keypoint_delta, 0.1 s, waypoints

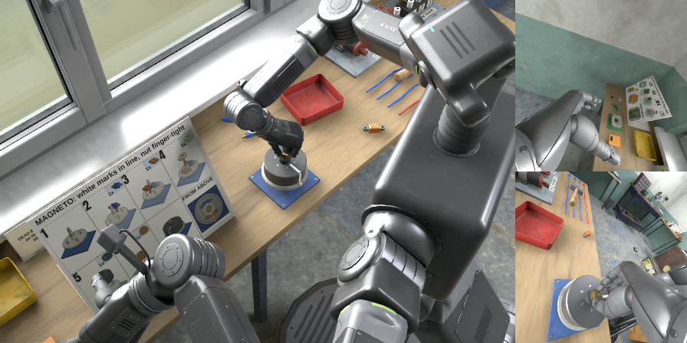R 52 1109 850, 0 100 0, 98 0 19, 6, tips 15 33 124, 16 61 125, 7 45 63, -10 42 56, -22 42 51. L -275 775 293, -66 65 38, 38 -14 91, 96, tips 15 12 123, 21 -106 124, 4 -106 125, -13 -107 122, -28 -104 102. Base. Camera 1237, -1 81 58, 100 2 0

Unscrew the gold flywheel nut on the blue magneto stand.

R500500501504500500493500499t501515495i503484494m500499501r500500500l500500501 L500500500501500500501500500 B500501500
